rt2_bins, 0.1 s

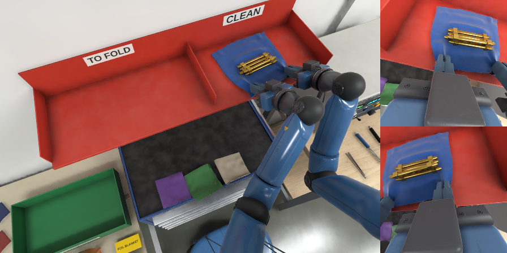R 607 -332 356, 81 3 -58, 3 -100 -1, 5. L 587 -184 358, 81 6 -58, 8 -100 0, 4. Base. Camera 244 177 991, 42 -15 -90, -38 -93 -2

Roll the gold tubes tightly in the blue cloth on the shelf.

0 127 128 128 128 128 128 243 127 128 128 128 128 128 243 128 128 128
